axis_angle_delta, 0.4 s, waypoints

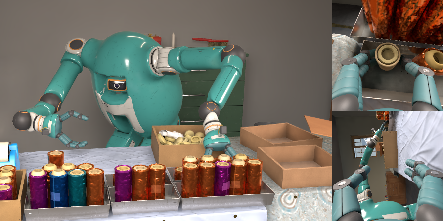R 528 176 89, -39 92 -9, 4 -8 -100, 78, tips 0 -48 145, 12 48 147, -12 47 147. L 484 726 42, 52 55 -66, 73 -68 1, 39, tips 0 28 145, 12 -27 146, -12 -28 146. Camera 1896 1409 644, -81 -52 -25, -55 84 2

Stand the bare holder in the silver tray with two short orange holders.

right position: 0.0 0.0 0.0; gripper: 7.8; thumb: 0.0 0.0 0.0; index: 0.0 0.0 0.0; middle: 0.0 0.0 0.0
left position: 0.0 -0.1 -0.7; rotation: -0.20 0.98 -0.06 0.1; gripper: 2.4; thumb: 0.0 -1.6 -0.5; index: 0.0 1.3 -0.4; middle: 0.0 1.3 -0.4
